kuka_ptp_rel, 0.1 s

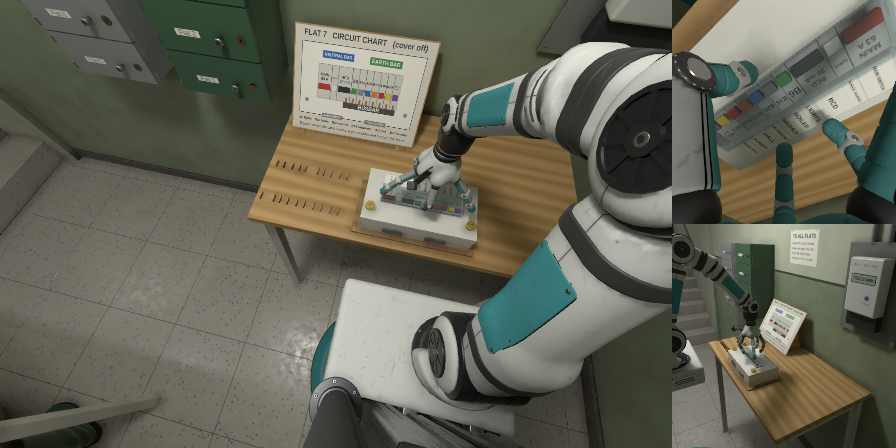R joints -9 9 128 0 44 9, 456 61 128, 0 0 -100, 100 -1 0, 78, tips 0 -47 147, 110 -36 130, 27 38 147, -27 38 147, -112 -36 129. Torso joints 685. Base. Camera 3 201 760, 43 10 -90, 23 -97 0

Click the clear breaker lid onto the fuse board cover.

PTP_REL {A1 -0.10, A2 -2.75, A3 -0.34, A4 -0.01, A5 3.09, A6 0.12}
GRIP(77.7)
